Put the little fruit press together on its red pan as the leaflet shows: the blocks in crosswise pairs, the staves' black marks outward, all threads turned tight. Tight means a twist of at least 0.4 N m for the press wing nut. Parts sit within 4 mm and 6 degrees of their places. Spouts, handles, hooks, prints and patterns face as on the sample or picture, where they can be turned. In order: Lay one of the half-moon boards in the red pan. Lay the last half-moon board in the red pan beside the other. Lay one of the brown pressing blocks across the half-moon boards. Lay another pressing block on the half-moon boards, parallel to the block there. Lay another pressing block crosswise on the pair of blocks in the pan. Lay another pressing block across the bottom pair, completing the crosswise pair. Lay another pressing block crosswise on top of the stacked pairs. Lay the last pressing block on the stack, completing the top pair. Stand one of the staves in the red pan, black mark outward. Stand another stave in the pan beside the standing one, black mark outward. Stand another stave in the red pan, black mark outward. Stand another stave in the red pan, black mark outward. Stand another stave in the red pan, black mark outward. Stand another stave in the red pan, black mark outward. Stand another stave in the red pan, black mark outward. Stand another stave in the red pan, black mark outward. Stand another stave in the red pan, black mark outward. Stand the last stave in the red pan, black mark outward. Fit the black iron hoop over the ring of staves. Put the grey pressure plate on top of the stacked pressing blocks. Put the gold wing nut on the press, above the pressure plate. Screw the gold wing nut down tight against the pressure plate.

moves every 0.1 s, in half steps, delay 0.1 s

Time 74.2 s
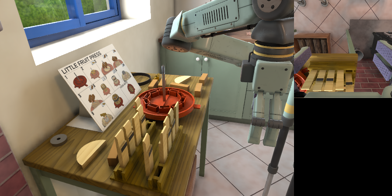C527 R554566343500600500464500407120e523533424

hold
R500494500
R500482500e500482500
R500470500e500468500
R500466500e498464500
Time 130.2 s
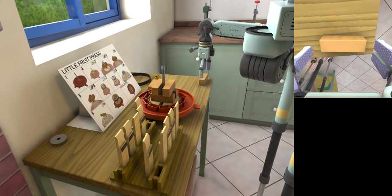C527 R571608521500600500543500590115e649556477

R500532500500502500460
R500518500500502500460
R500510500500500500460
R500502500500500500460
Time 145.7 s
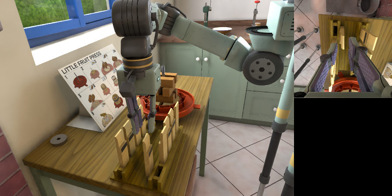C527 R493572359500600500404501529023e513523446

R498502500
R500512500502498501500
R502526500
R502536500
R500540500
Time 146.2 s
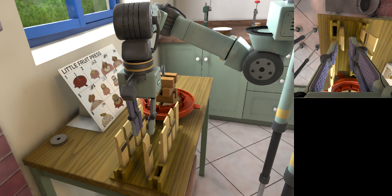C527 R493575358500600501404500529024e512524446

R500534500
R500524500500500500477
R500514500
R500508500
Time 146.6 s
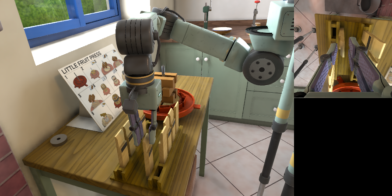C527 R493581358500600501404500528023e511526447

hold
hold
hold
hold
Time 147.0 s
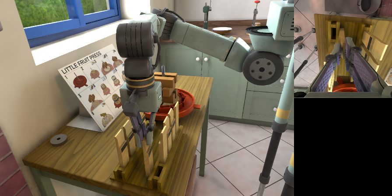C527 R493582358500600501404500528008e511527447

hold
R500476500
R500450502500498500500
R502422508500496500500
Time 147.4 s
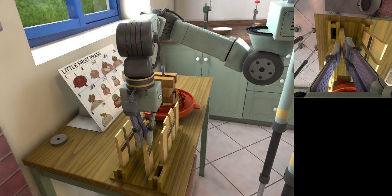C527 R493579358500600501404500528008e512525446

R503410520500492500500e517474508
R509430553500480500500
R514462587500466500500
R517488607500460498500
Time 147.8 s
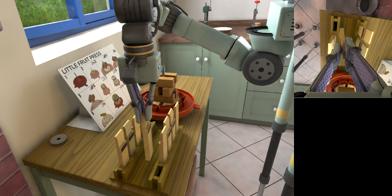C527 R494564366499600500402499519007e517522454

R517494613501458498500
R515496614501458498500e566516588
R510494611502458500500e572506579
R505492610502460500500e581498574
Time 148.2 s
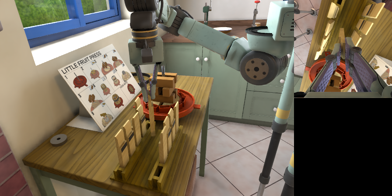C527 R497562389500600500401500489007e530527472

R502494613502458500500e588494568
R498494612502458500500e587492558
R492492607502460500500e582492547
R485490605502460500500e575488536
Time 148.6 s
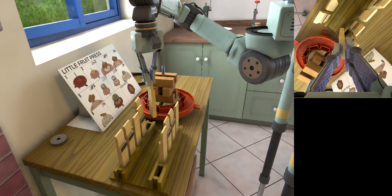C527 R497561412500600500408500460007e547526485

R478490607500458500500e565494529
R469488607500458500500e553496522
R464490608502458500500e541498514
R465488606502460500500e528502512
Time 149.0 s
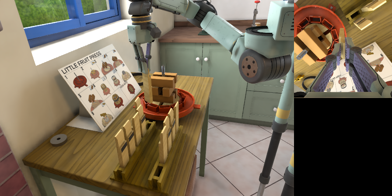C527 R492559434500600499424500435007e559525490

R470490602502460501500e529494507
R479492604500458502500e532498511
R493494603500458502500e540496510
R523496597502458500500e557494512
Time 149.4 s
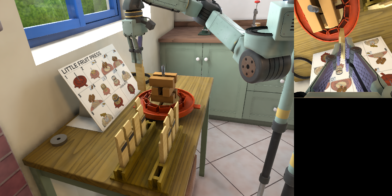C527 R487557456500600499445499416007e565525492

R553496586502458501500e574500516
R575500559502460501500e590494512
R588510537500460500500e598504512
R583528512500462498500e582522512
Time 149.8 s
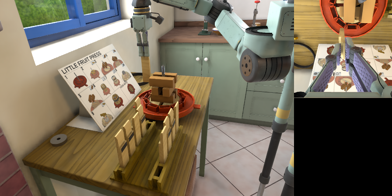C527 R498557471499600500472500404007e584525495

R571542494500466498500e565534512
R547542490500476498500e549516504
R527532491500486498500e534494495
R511518495e517490496
